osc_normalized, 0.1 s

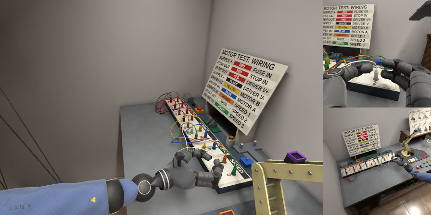R 879 -512 94, 100 2 -1, 2 -100 0, 19, tips 0 -22 158, 15 20 160, -15 20 160. Base. Camera 543 -840 538, 34 81 -47, 92 -39 0

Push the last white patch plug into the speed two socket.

[-0.026, 0.002, 0.030, 0.000, 0.000, 0.000, 0.75, 0.000, 0.000, 0.000, 0.000, 0.000, 0.000, 0.000, 0.000, 0.000, 0.000, 0.000, 0.000]
